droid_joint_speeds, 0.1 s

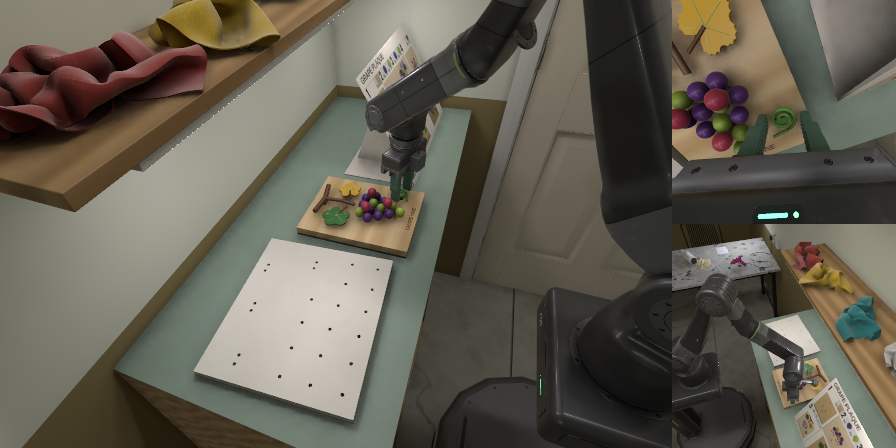R joints 25 44 86 0 50 -7, 493 -275 43, 0 0 -100, -32 -95 0, 40. Torso joints 472. Base. Camera 356 394 583, 31 -66 -69, -93 -37 -6

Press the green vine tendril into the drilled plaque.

[0.00, -0.14, -0.02, 0.00, 0.17, 0.00, 0.63, 0.001, 0.000, 0.000, 0.00]
